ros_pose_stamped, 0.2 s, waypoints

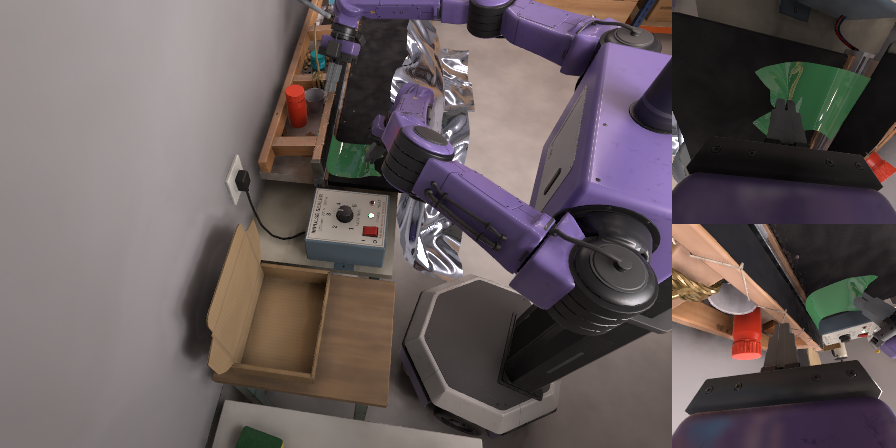R 670 -250 186, 3 57 -82, -100 6 0, 0. L 502 -144 89, 40 12 -91, 87 26 42, 2. Camera 266 564 882, 24 -50 -83, -91 -42 -2
right_pose: {position: {x: 0.6699, y: -0.2503, z: 0.1857}, orientation: {x: -0.653, y: 0.695, z: 0.207, w: 0.219}}
right_gripper: {position: 0.0000}
left_pose: {position: {x: 0.5018, y: -0.1436, z: 0.0891}, orientation: {x: 0.583, y: 0.783, z: 0.173, w: 0.130}}
left_gripper: {position: 0.0017}

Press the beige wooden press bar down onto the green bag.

right_pose: {position: {x: 0.6700, y: -0.2501, z: 0.1860}, orientation: {x: -0.653, y: 0.695, z: 0.207, w: 0.218}}
right_gripper: {position: 0.0012}
left_pose: {position: {x: 0.4947, y: -0.1457, z: 0.0892}, orientation: {x: 0.583, y: 0.783, z: 0.173, w: 0.129}}
left_gripper: {position: 0.0042}
